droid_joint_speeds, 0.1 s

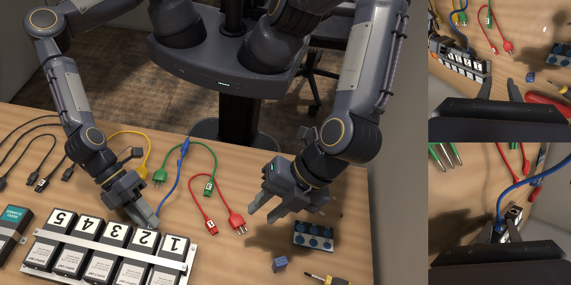R joints 21 87 52 70 -40 25 15, 627 79 37, 26 78 -57, -13 61 78, 32. L joints 22 33 1 87 14 45 -18, 555 307 156, 30 -40 -87, -18 87 -46, 34. Torso joints 538. Camera 865 347 739, -57 -26 -78, -42 91 0

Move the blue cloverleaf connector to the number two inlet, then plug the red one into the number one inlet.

[0.00, 0.00, 0.00, 0.00, 0.00, 0.00, 0.00, 0.71, 0.00, 0.00, 0.00, 0.00, 0.00, 0.00, 0.00, 0.70, 0.000]
